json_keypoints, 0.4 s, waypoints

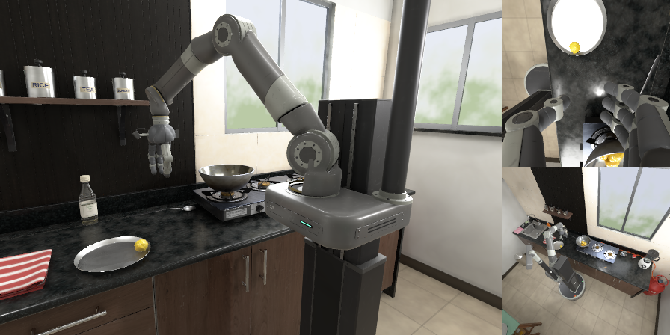R 305 -540 1115, 1 4 -100, -4 -100 -4, 58, tips 0 -42 176, 30 39 178, 0 40 178, -30 40 179. Base. Camera 585 495 1346, -54 -82 -21, -83 55 1
{"arm": {"points": [304.5, -545.5, 1234.8, 306.7, -501.5, 1116.6, 303.8, -579.1, 1113.3], "thumb": [0.0, -41.6, 175.7], "index": [30.3, 39.4, 178.1], "middle": [0.0, 39.5, 178.2], "ring": [-30.3, 39.8, 178.6]}, "base": [0.0, 0.0, 0.000]}

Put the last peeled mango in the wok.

{"arm": {"points": [402.8, -498.7, 1188.9, 394.1, -457.5, 1069.9, 409.7, -534.3, 1068.0], "thumb": [0.0, -42.1, 175.7], "index": [30.3, 39.3, 178.0], "middle": [0.0, 39.4, 178.1], "ring": [-30.3, 39.7, 178.7]}, "base": [0.2, 0.0, 0.000]}
